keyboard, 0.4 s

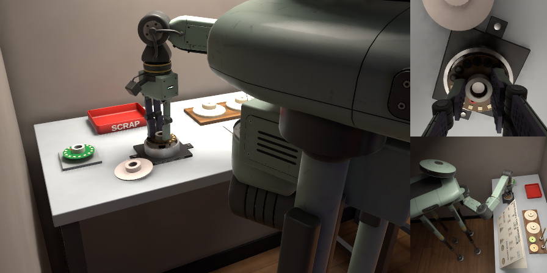R -107 385 839, 0 100 0, -72 0 69, 28. Base. Camera 446, 0 43 90, 100 -1 0

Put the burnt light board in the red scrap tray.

> a20 r51 w26 i3 e7 j3 x28
